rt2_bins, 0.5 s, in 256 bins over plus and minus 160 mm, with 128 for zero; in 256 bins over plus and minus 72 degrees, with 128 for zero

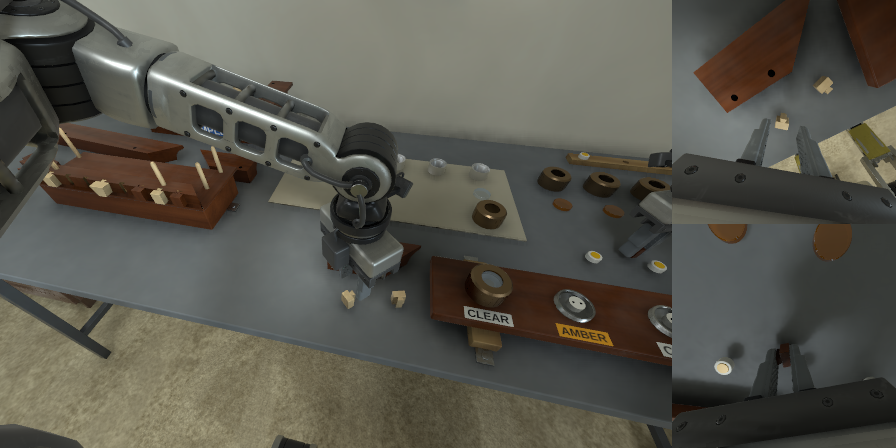R 552 -445 828, 0 0 -100, 37 -93 0, 16. L 357 39 862, 0 0 -100, -71 -71 0, 35. Base. Head 12 46. Camera 119 17 1230, 68 14 -72, 21 -98 0

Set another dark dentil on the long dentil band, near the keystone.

0 128 148 123 128 128 128 255 128 128 128 128 128 128 174 128 128 128 128 128
